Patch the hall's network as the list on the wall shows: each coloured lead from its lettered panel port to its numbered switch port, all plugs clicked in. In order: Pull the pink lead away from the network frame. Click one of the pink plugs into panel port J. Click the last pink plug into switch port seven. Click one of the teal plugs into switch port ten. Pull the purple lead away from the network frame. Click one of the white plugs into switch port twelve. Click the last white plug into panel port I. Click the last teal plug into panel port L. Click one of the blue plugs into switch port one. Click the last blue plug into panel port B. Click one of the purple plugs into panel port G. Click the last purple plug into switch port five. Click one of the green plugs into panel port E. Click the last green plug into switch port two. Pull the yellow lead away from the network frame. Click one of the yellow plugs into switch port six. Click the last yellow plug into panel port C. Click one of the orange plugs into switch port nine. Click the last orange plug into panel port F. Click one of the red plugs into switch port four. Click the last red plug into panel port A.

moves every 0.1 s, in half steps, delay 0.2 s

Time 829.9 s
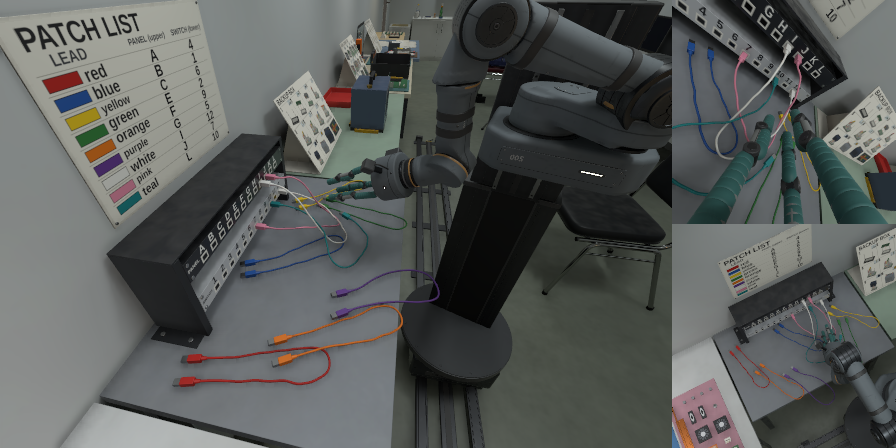C539 R503606423424546547461411524030e558512390

R548554514502532499500
R536546511500526498500
R517548513
R503552513500506500500
R498534510
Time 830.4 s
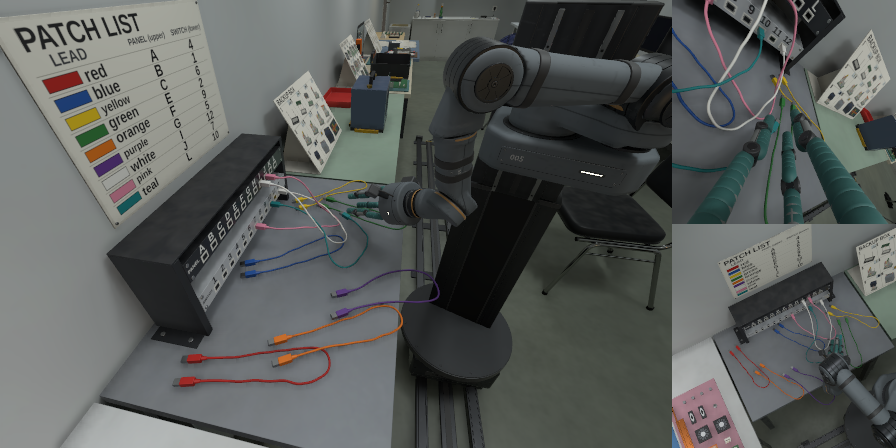C539 R515623428441545567470411534030e555530379

hold
hold
hold
R494512515499498498494
R488522532499496498500
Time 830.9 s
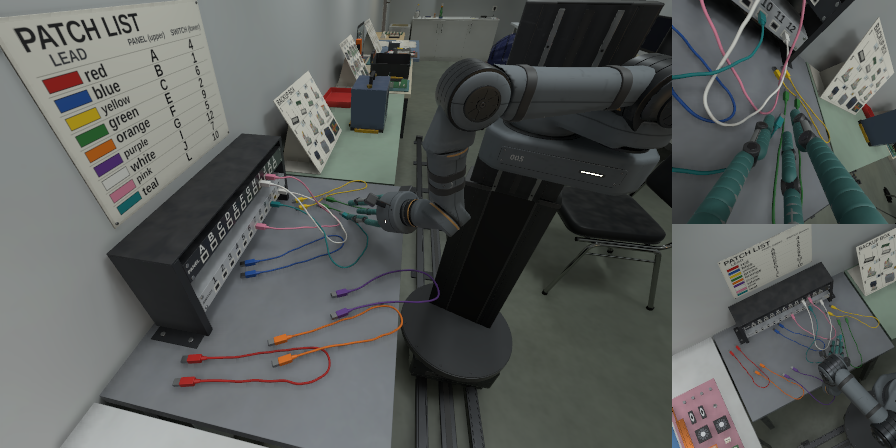C539 R514627429441545567470411534030e554534379

R486530540498496500500
R487532536498494500500
R493532521
R496530507498498500494
R500520502
